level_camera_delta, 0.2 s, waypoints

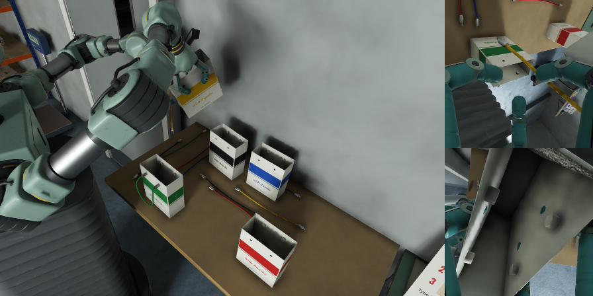R -70 462 803, 26 89 38, 50 21 -84, 64, tips 0 -49 147, 31 19 145, -26 23 144. L -178 613 868, 40 78 -48, 91 -42 7, 41, tips 0 29 132, 24 -14 131, -25 -14 131. Base. Camera 1801, 4 68 73, 100 -6 0

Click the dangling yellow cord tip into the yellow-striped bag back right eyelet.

R500500500500500500485t500511499i499492499m499493500 L499540494505480517494t500498500i498501500m502501500 B500500500
